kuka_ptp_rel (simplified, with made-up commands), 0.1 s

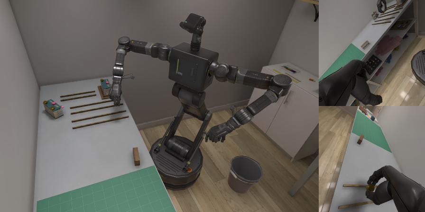R joints 88 79 -102 117 75 -40 11, 418 -302 942, 0 0 -100, 85 53 0, 16, tips 16 30 124, 24 60 126, 6 62 125, -10 42 56, -22 42 51. L joints 43 100 -59 118 115 -42 -44, 327 377 967, 0 0 -100, -64 77 0, 52, tips 15 -1 124, 15 -93 125, 6 -44 74, -9 -40 66, -21 -39 60. Torso joints 337. Base. Camera 1196 576 1811, -66 -45 -61, -60 80 6

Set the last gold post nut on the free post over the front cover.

R: PTP_REL {A1 -0.48, A2 1.92, A3 0.74, A4 -2.47, A5 9.08, A6 -1.61, A7 -13.91}
R: GRIP(1.4)
L: GRIP(52.5)
